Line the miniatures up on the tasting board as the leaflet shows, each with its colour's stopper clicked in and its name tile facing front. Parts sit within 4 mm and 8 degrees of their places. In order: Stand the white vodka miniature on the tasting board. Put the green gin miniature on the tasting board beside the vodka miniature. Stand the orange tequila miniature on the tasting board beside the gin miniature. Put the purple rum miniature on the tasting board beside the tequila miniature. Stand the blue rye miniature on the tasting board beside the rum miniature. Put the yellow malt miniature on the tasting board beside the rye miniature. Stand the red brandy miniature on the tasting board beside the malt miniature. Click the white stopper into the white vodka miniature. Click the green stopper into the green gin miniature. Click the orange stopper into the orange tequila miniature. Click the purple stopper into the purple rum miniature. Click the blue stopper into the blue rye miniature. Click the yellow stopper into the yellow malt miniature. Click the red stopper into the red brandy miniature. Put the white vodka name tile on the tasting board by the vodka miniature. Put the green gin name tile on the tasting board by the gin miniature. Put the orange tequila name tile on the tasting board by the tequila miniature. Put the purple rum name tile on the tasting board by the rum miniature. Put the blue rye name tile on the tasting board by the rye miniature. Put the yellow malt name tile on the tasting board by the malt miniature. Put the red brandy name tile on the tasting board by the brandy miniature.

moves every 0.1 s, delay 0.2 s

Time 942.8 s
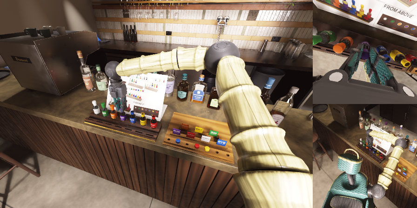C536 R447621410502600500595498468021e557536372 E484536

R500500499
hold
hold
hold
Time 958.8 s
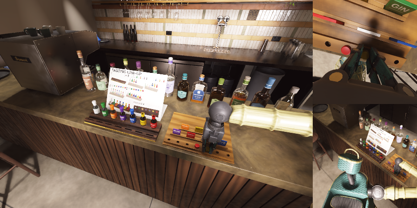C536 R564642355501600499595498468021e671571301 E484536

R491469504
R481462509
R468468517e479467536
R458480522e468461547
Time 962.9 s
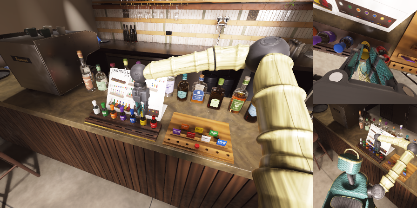C536 R480621400501600500595499468021e590532364 E484536

R500500501
hold
hold
R500500499
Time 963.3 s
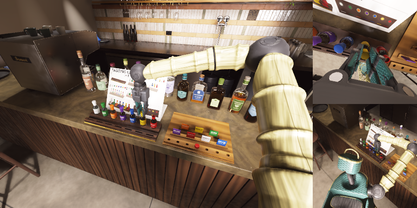C536 R480620400501600500595499468021e591531364 E484536

hold
hold
hold
hold
hold
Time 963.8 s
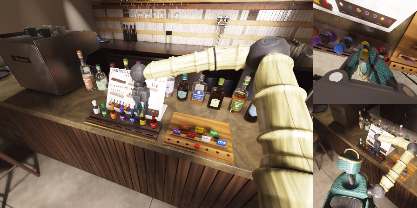C536 R480621400501600500595499468021e591531364 E484536

R500500499499500500515
hold
R500500500
hold
hold
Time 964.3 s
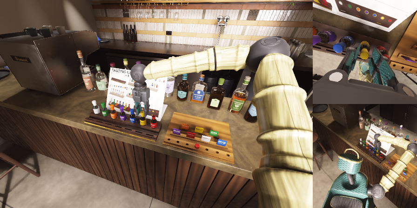C536 R480621399501600499595499468036e591532364 E484536

hold
R500491500
R502483499501500500505
R511476493
R523477485
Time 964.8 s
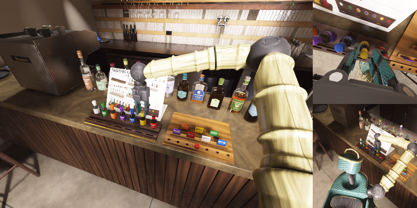C536 R481617399501600500595499468038e591530363 E484536

R535489479
R542505476499500499500
R544513475
R544514475
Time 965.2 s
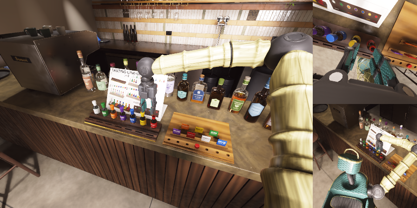C536 R496613390501600500595499468041e606528356 E484536

R544514474
R545514474
R545514474
R545514475
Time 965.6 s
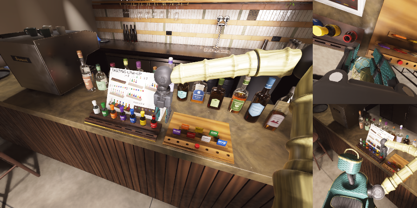C536 R513619381501600500595499468041e625533347 E484536

R544514474
R544514474
R544513475
R543513475
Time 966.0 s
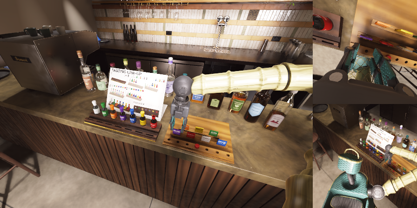C536 R532624370501600500595499468041e644542333 E484536

R538512478
R532511481
R522512487
R514514493
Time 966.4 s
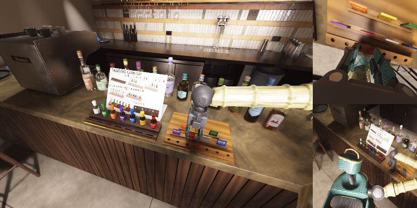C536 R550630360501600500595499468041e659554318 E484536

R506512497
R501508499
hold
R499501500
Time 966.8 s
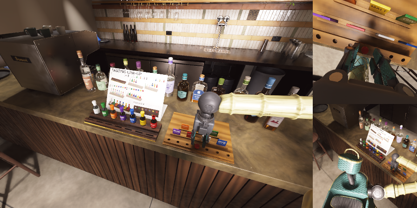C536 R553634358501600499595499468041e662558314 E484536

R500500500
hold
R500501500
R499505500
R499510499
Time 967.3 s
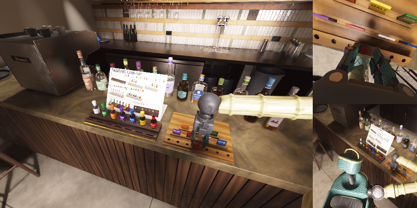C536 R553635358501600499595499468041e662558314 E484536

R499514500
R500515500e499507503
R500511500
R500507499
